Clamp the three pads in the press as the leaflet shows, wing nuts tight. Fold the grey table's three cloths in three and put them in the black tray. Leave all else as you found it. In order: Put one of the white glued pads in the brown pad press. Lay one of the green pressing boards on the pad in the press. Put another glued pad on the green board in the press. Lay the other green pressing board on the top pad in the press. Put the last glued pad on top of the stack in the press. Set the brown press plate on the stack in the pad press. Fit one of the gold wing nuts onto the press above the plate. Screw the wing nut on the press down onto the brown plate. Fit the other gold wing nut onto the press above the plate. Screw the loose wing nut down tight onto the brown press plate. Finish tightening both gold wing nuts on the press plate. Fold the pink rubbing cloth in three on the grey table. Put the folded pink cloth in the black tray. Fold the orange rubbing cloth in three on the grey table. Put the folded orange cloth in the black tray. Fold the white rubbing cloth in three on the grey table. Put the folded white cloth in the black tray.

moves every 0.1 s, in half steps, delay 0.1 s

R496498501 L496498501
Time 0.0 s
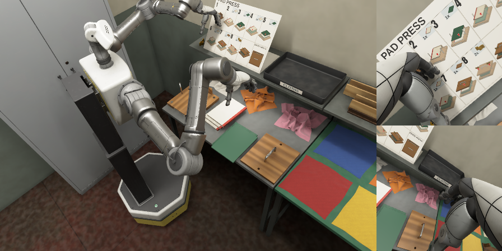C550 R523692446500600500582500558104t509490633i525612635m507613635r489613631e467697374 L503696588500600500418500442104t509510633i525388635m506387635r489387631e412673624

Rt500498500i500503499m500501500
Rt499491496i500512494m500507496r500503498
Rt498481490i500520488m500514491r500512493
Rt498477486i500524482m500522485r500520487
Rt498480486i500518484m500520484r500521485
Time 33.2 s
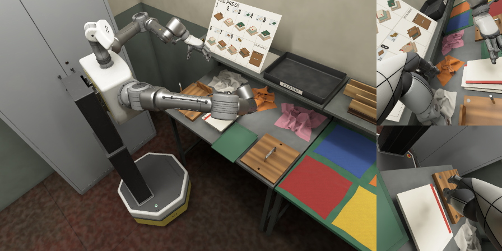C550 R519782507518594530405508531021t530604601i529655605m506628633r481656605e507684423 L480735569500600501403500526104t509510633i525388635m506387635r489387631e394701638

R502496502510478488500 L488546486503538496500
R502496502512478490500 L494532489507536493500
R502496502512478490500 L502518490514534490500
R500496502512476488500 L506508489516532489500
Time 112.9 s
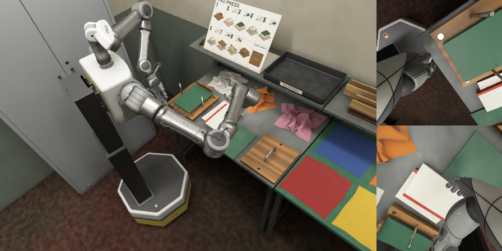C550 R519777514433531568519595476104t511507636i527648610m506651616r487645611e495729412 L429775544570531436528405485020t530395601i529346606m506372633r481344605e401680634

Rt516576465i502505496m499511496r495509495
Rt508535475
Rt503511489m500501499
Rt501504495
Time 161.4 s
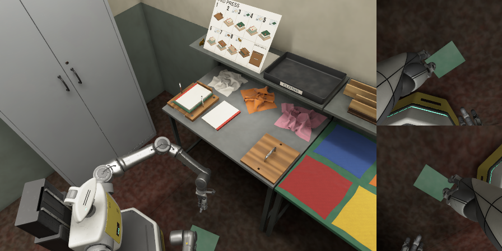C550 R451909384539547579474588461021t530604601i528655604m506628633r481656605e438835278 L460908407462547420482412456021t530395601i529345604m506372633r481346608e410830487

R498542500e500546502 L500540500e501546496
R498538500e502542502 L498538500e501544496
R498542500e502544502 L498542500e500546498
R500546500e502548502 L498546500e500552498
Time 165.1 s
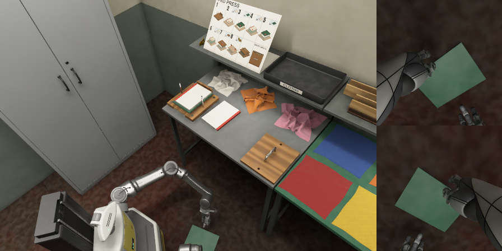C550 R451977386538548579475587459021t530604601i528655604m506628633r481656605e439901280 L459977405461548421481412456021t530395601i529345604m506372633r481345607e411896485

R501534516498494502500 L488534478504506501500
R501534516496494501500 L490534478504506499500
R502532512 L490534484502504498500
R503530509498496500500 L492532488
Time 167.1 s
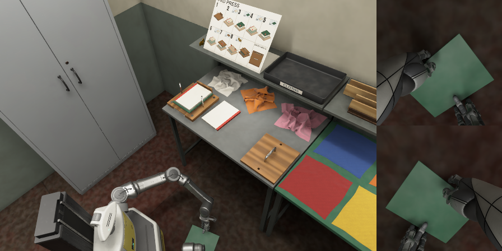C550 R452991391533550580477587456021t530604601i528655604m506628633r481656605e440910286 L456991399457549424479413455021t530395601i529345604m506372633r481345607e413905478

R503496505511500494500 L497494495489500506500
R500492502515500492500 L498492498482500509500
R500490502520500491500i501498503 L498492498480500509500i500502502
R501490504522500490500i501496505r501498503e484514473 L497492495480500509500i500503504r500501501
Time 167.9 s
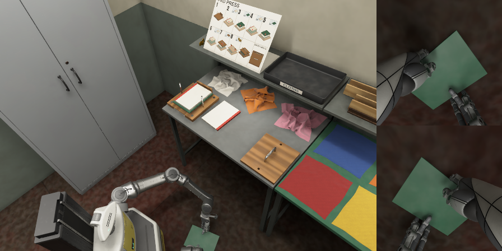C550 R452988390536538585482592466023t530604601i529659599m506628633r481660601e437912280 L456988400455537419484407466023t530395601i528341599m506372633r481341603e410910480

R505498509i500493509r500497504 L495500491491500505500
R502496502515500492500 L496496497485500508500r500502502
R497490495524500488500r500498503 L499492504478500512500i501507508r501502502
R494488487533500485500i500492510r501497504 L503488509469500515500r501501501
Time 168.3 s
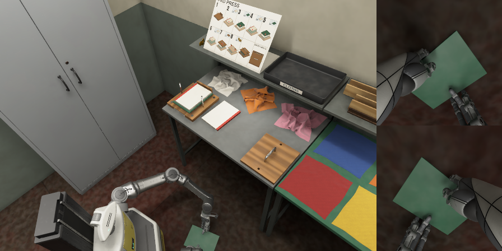C550 R452988390537535586483594469023t530604601i528659600m506628633r481660601e436912279 L456987401454534418486406469022t530395601i528342600m506372633r481342603e410911481

R490486484535500484500i500492509r500498503 L506486513465500516500i500507508
R491484482538500480500i500491510r500497503 L505486517462500518500r500501501
R489482482540500480500i500491510 L507484517461500518500
R489482482540498480500r500498502 L506484515461500516500
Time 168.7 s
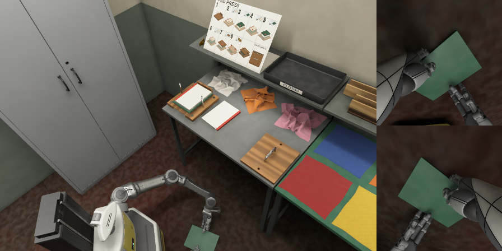C550 R450984384539512591493599490023t530604601i529659599m506628633r481661600e425919265 L459984406452510413497401490022t530395601i528342600m506372633r481342604e407920480

R490480484538498482500r500499502e426560447 L504482513465500514500i501507508r501500500
R495474491529500487500r500499502e438550459 L501476506471500513500i501507509
R498468498522500490500 L498472500480500511500
R501466504i499490512 L495472493
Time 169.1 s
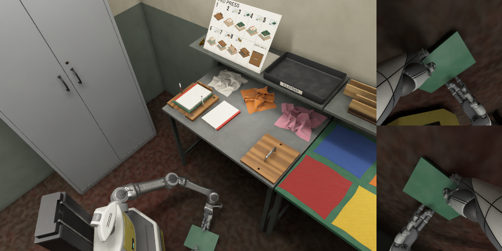C550 R448979380539496592500600505023t530604601i529659599m506628633r481661600e415924256 L461979410452494412503400505023t530395601i529341600m506372633r481341603e407924477

R501472508r500499501e483518493 L493474491489502504500i500508510r500501501
R502480511e484522497
Ri500490512e488520500 L494490489i500509510r500501500
R504492511r500501499
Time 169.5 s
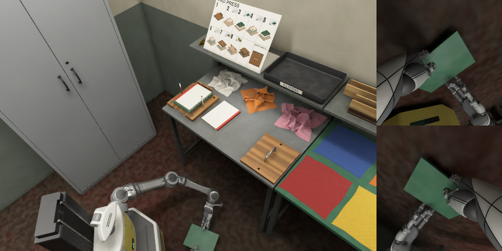C550 R448977380539495592500600505023t530604601i528659600m506628633r481660601e414924255 L461976410452494413503400505023t530395601i528342601m506372633r481342603e407923478

Ri500490512 Lr500500499
Ri500489512r500501499 L491496490
R502492514511496496500 L487496496491496505500r500499498
R503490521511490496500r500499501 L482494501491490505500i501509510
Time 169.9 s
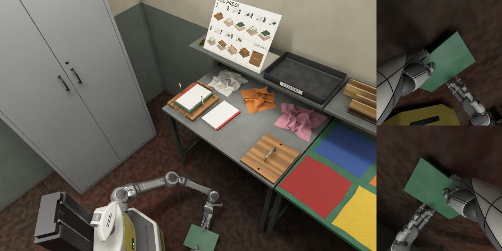C550 R448977380538495592500600506023t530604601i529659600m506628633r481662599e414924255 L460976410453494412503400505022t530395601i528342601m506372633r481342604e406923480

R502488525509484495500 L474494508489486502500r501498497
R504486527509478495500i499488513 L469492513489482502500e458506556
R505486531511474496500i499488513r500501498 L465490516489478504500i501509511
R504484535511472496500i499488513r500502497 L460488520489474504500r500499499
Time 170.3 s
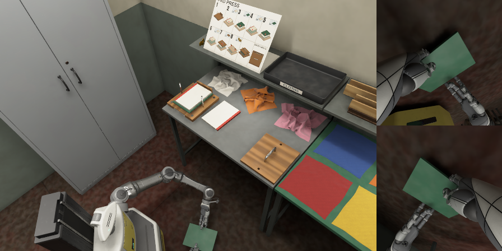C550 R447976383526494596499600506023t530604601i529658600m506628633r481660601e425911260 L456975415465494407502400506023t530395601i528341600m506372633r481341602e397921493

R503484541511468498500i499488513 L456488523489472504500i500510512
R503482541511466498500 L455486525489472502500r500501501
R505482541509466497500i499487514r500502497 L456488523489472502500i501512513
R503484541509468497500i500496505r500496505 L456488519489472502500
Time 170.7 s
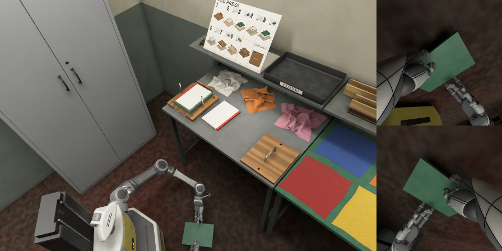C550 R447974389505494600498600506023t530604601i528658600m506628633r481661600e441888280 L449974422485494401500400506023t530395601i528341600m506372633r481339600e382919508

R501486541509470497500 L459488515489474502500
R500488536509472497500 L463488514489476502500
R499488532508476499500 L467490513489478502500i500503504r500503503
R499488530508480499500 L472490509490482500500r500503503
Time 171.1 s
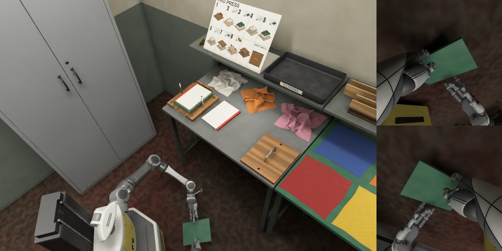C550 R447972395487494599497600506025t530604601i528662594m506628633r482654608e446878297 L443972427504493400500400507022t530395601i529342601m506372633r481342603e368917516

R497490528508482499500 L477490506492486501500
R498492522508486501500 L481492505492488501500
R497494516506492501500 L488494500
L495496495494498499500
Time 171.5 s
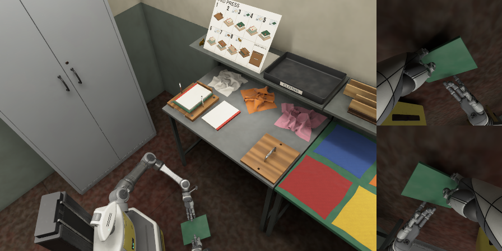C550 R446971398478493597496600506025t530604601i529662595m506628633r482654609e448875304 L439971429513492401499400508024t530395601i529339597m506372633r481344605e361916520

hold
hold
hold
R497486506e499510492 L499488492e501502496
R497470506e499494492 L499472492e501486496
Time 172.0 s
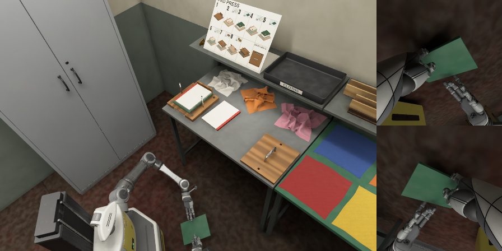C550 R446971398478493597496600506025t530604601i529662595m506628633r482654609e448874304 L439971429513492401500400508024t530395601i529339597m506372633r481344605e361915520

R499454508e501476496 L499454494e501472496
R499452508e500470500 L499452494e501468496
R497458508e502478498 L499458492e501474494
R497474506e500492498 L499474492e501488494
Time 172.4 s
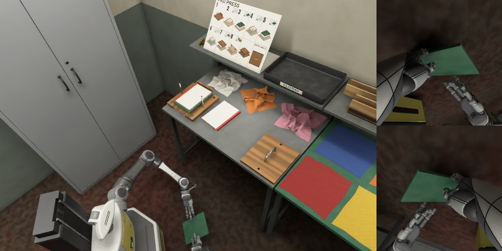C550 R446962398478493597496600506025t530604601i529662595m506628633r482654609e448866303 L439962429513492401499400508024t530395601i529339597m506372633r481344605e361907520

hold
hold
hold
hold
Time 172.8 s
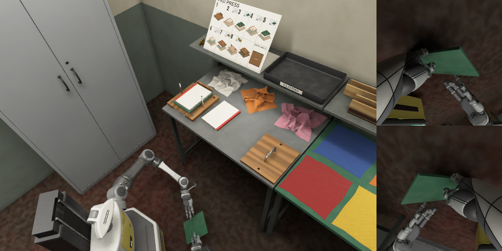C550 R446961398478493597496600506025t530604601i529662595m506628633r482654609e448865303 L439961429513492401499400508024t530395601i529339597m506372633r481344605e361906520

hold
R497502506 L501502492
R497510506 L501512492
R495520507 L499520492
R495524507 L499524492
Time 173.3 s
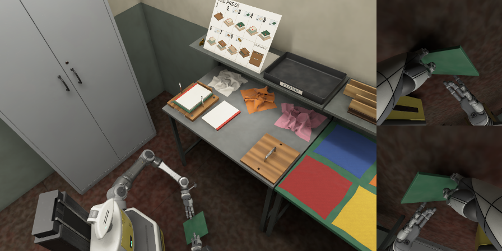C550 R446963398478493597497600506025t530604601i529661596m506628633r482654609e448867304 L439963429513492401499400508024t530395601i529339597m506372633r481344605e362907520

R495528505 L499528492
R497532506 L499532492
R497534506 L499534492
R497532508 L499534492
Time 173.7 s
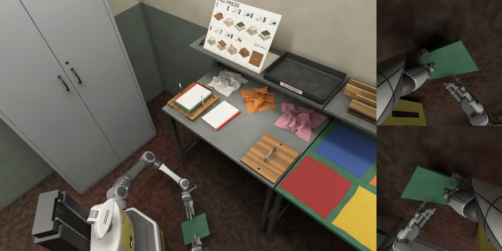C550 R446969398478493597497600506025t530604601i529661596m506628633r482654609e448873304 L439969429513492401499400508024t530395601i528339597m506372633r481344605e362911518

R495530507 L499530492
R495528507 L499526492
R497524506 L499524492
R497520506 L499522492
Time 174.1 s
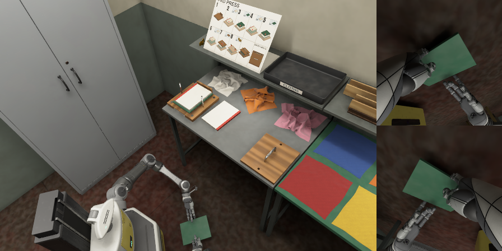C550 R446977398478493597497600506024t530604601i529661596m506628633r482654608e448880306 L439977429513492401499400508024t530395601i528339597m506372633r481344605e362917515

R497516508 L499516492
R497512508 L499512492
R497504508506498501500
L499500492
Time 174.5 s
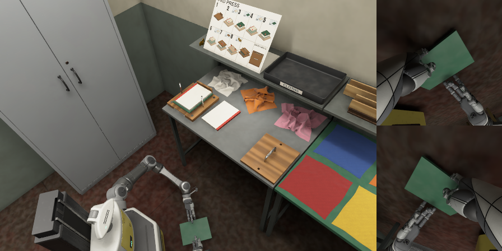C550 R446981398478493597496600506024t530604601i529661596m506628633r482654608e448883306 L439981429513492401499400508024t530395601i529339597m506372633r481345606e362919514

R497496508 Li500506508r500499499
Lr500498499
R497496506 L499496494
R498498498502500500500 L498498502498500498500
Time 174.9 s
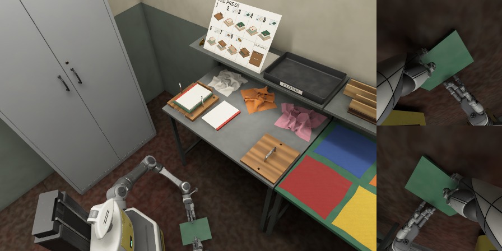C550 R446981398477493597496600506024t530604601i529659598m506628633r482654608e448883307 L439981429513492401499400508023t530395601i528341599m506372633r481343605e362919514

R502502486496500499500 L496500512504500501500r500501501
R505496483488500498500 L495496517514500502500
R502488488480500497500 L496490512522500504500
R497478504474500496500 L500478498528500505500
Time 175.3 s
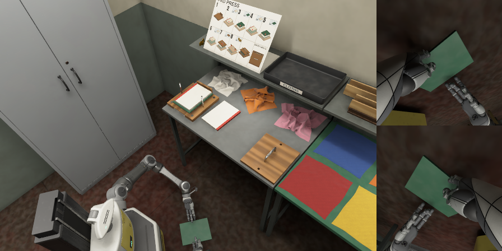C550 R446981396477498597497600501021t530604601i528655605m506628633r482654608e449878309 L439981431513498401500400502021t530395601i528345604m506372633r481344606e363914516

R497472516471500493500 L503470484529502507500e552422507
R496470522471498493500 L505468481530502505500e559420500
R497472520472498495500 L505470481528502505500e556424495
R495476517476500496500 L503474484524500504500
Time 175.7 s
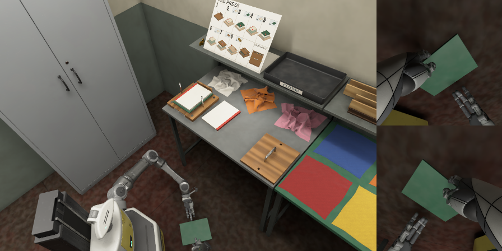C550 R446977398478516596501599484021t530604601i528655605m506628633r482654608e449865319 L439977429513516402504401485021t530395601i528345605m506372633r481343606e370902517

R497478516478500496500 L503476484522500504500
R496482513482500497500 L502482486518502503500
R498484512487500496500 L502484488513502504500
R499490506492500497500 L501490492510502504500
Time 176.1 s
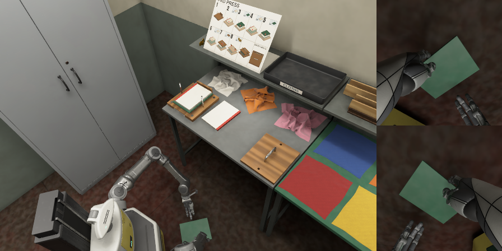C550 R445973401478532592504595468021t530604601i528655605m506628633r482654608e445850337 L440973426512531406506405469021t530395601i528345605m506372633r481343606e380888515

R500494502496500499500 L501494496
hold
hold
hold
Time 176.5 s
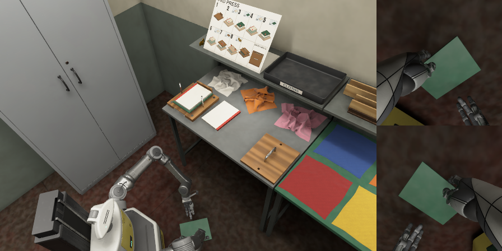C550 R445973402479535591504594465021t530604601i528655605m506628633r482655608e444849340 L440972425511534407507406466021t530395601i528345605m506372633r481343606e382887514

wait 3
L500496498
hold
L500498500
hold
L500498500e494516501
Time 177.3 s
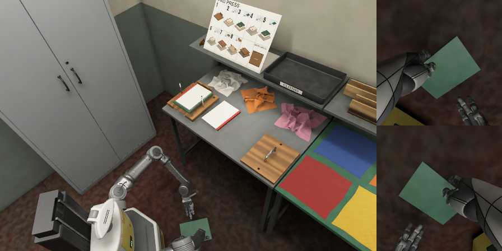C550 R445973402478535591504594465021t530604601i528655605m506628633r482655608e444849340 L440972425511534407507406466021t530395601i528345605m506372633r481343606e382887514

Le483534505
Le475550506
Le471560505
Le469566501
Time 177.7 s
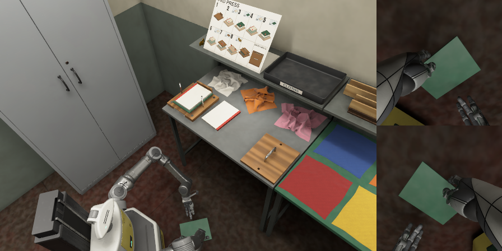C550 R445973402478535591504594465021t530604601i528655605m506628633r482655608e444849340 L440972425511534407507406466021t530395601i528345605m506372633r481343606e377895515

Le468568499
Le468566495
Le469568491
Le468572486
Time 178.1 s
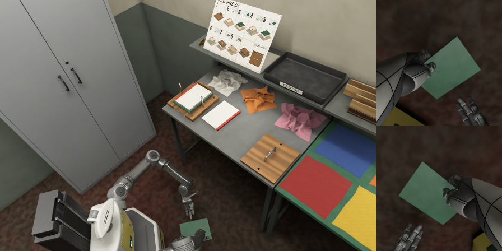C550 R445973402478535591504594465021t530604601i528655605m506628633r482655608e444849340 L440972425511535407507406466021t530395601i528345605m506372633r481343606e370909515

Le470572483
Le478552486
hold
hold
